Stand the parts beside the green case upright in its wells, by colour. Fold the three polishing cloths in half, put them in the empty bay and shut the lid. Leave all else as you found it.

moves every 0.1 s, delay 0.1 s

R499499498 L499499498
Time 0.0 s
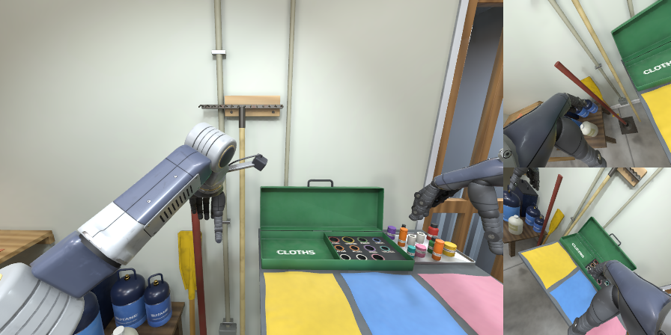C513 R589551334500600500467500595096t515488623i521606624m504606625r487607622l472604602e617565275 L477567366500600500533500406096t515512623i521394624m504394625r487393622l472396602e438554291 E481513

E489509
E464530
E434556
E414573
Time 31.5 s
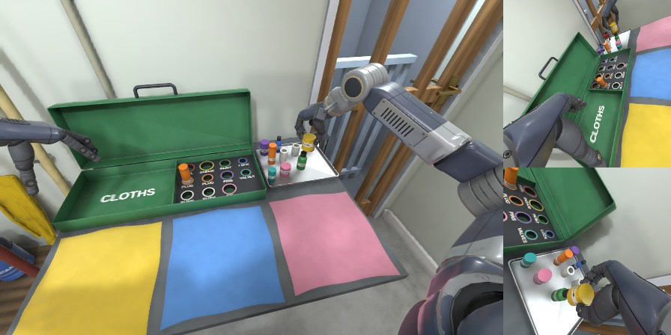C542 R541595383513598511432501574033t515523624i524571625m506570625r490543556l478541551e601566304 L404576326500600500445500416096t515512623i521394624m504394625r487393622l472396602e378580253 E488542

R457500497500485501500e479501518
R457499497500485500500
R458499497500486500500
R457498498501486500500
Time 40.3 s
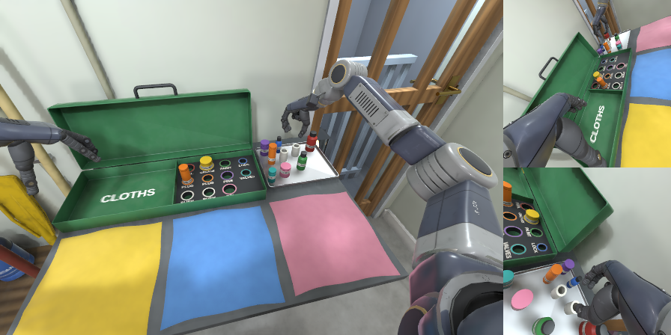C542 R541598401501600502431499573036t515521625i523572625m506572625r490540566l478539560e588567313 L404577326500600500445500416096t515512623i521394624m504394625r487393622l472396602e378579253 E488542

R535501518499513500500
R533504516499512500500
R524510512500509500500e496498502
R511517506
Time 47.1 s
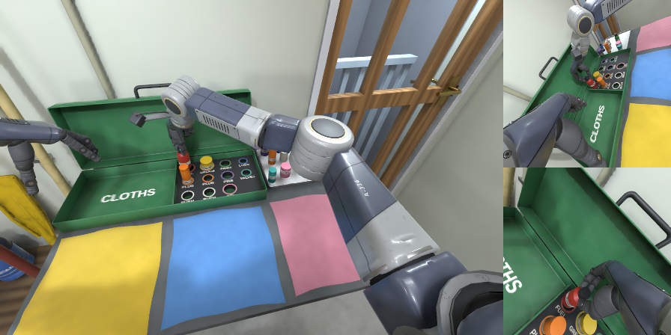C542 R446601378500600500448500585016t516532624i524563625m507562625r490543556l478542551e532559321 L404577326501600500445500416096t515512623i521394624m504394625r487393622l472396602e378579253 E488542

hold
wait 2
R503498499
hold
hold
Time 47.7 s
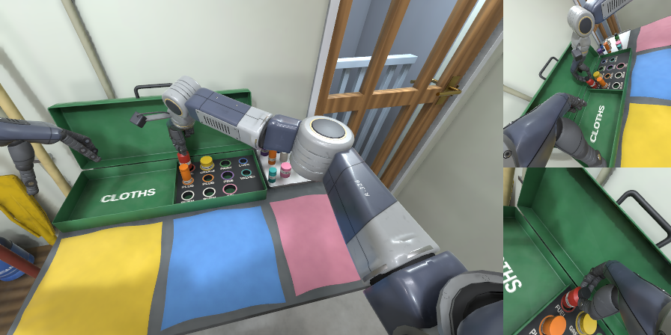C542 R447601378500600500448500585016t516532624i524563625m507562625r490543556l478542551e532558321 L404577326501600500445500416096t515512623i521394624m504394625r487393622l472396602e378579253 E488542

hold
R503499499
R504499499
R505499498
R504499498
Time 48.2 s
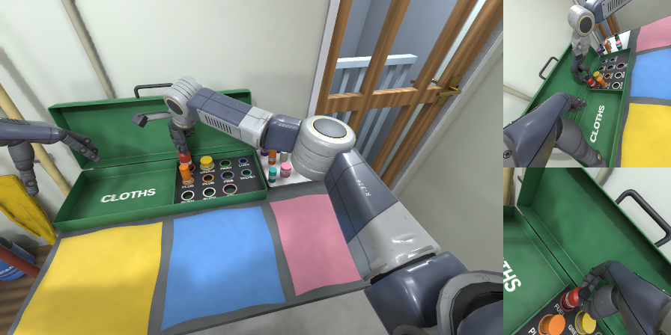C542 R448601378500600500448500585016t516532624i524563625m507562625r490543556l478542551e533559322 L404577326501600500445500416096t515512623i521394624m504394625r487393622l472396602e378579253 E488542

R503499499
hold
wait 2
R501499498
R501500498
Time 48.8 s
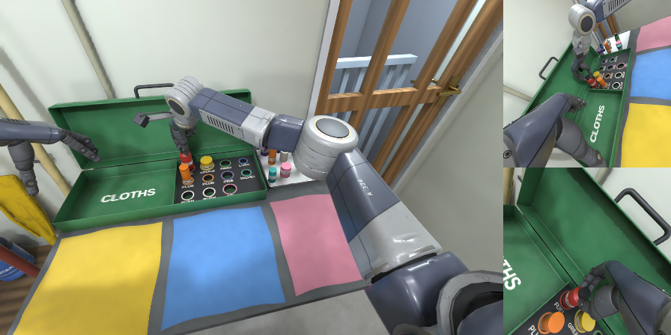C542 R448601378500600500448500585016t516532624i524563625m507562625r490543556l478542551e534559322 L404577326501600500445500416096t515512623i521394624m504394625r487393622l472396602e378579253 E488542

R501501499
R501503499
R501503499
R502503499t503516495
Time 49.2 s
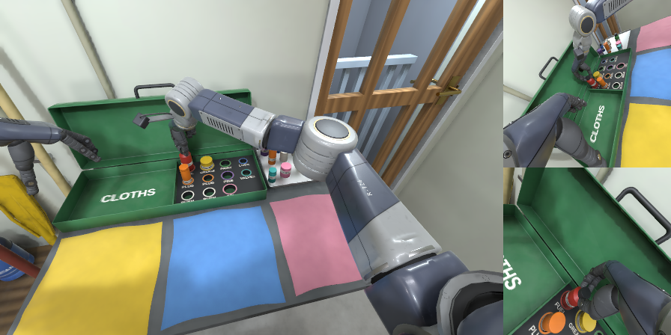C542 R448603378500600500448500585016t516532624i524563625m507562625r490543556l478542551e533559322 L404577326501600500445500416096t515512623i521394624m504394625r487393622l472396602e378579253 E488542

R502503499
R501504499
R501504499
R501504498
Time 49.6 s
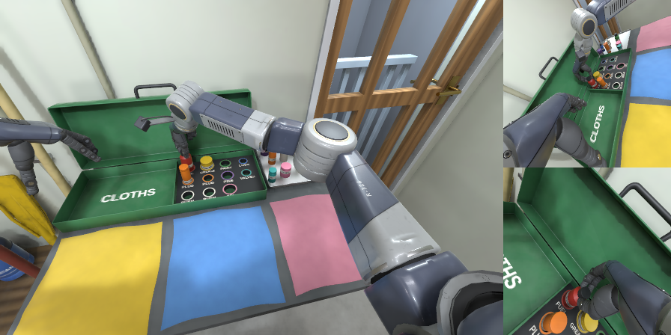C542 R448604378500600500448500585016t517532624i524563625m507562625r490543556l478542551e534560322 L404577326501600500445500416096t515512623i521394624m504394625r487393622l472396602e378579253 E488542

R502503498
R502503499
R502502500t500517495m499493497
R501501499
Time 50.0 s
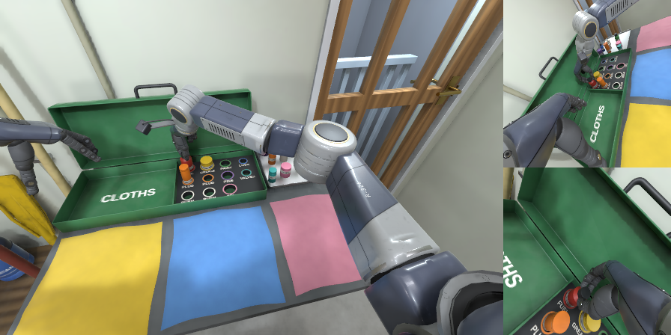C542 R448606378500600500448500585016t517532624i524563625m506562625r490543556l478542551e534561322 L404577326501600500445500416096t515512623i521394624m504394625r487393622l472396602e378579253 E488542

R501501499
R501501499
hold
hold
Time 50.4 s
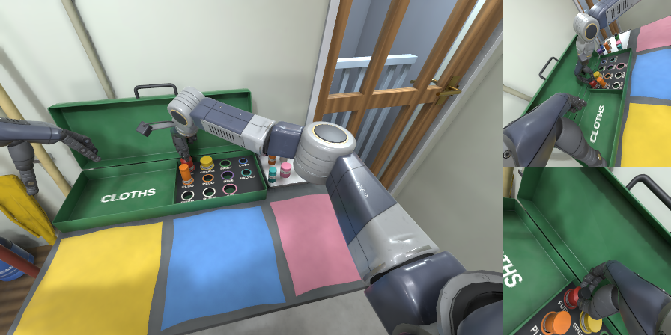C542 R448607378500600500448500585016t516532625i524563625m506562625r490543556l478542551e534562322 L404577326501600500445500416096t515512623i521394624m504394625r487393622l472396602e378579253 E488542

hold
hold
R501501499
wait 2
Rt500513496i498494498m500494498
Rt500504499i499498500m500498500
Rt500499500i500501500m500501500
Rt500498500i501502500m500502500
Rt500497500i501503500m500504500
Rt500496500i500504500m500505500
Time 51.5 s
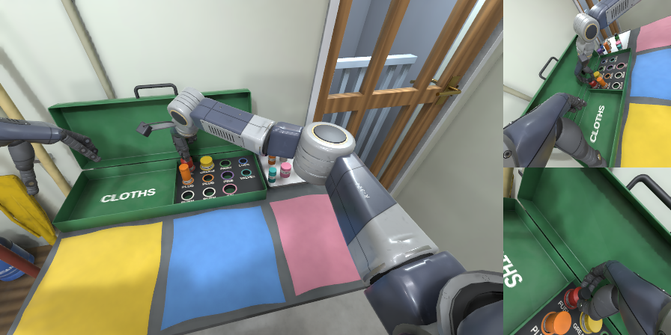C542 R448607378500600500448500585020t516529625i524565625m506563625r490543556l478542551e534562322 L404577326501600500445500416096t515512623i521394624m504394625r487393622l472396602e378579253 E488542

Rt500495500i500504500r500498503l501498502
Rt499497500i500501500r500499503l501497503
Rm500501500r500498506l500498505
Rr500500504l500499504
